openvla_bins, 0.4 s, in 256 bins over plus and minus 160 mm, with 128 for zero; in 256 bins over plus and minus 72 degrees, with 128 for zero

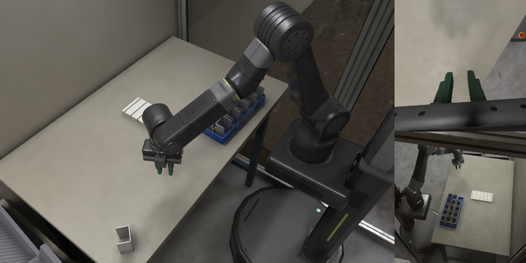R -100 121 1010, 0 66 75, 99 9 -8, 24. Base. Camera 960, 0 -66 -75

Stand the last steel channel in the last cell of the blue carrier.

86 192 74 129 115 113 55 128 128 128
